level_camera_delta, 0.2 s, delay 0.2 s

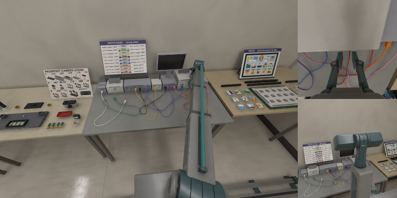R 409 731 867, 0 100 4, 100 0 9, 26. Base. Camera 1659, 0 73 68, 100 0 0

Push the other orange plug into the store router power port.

R471500450500502500500 B500500500
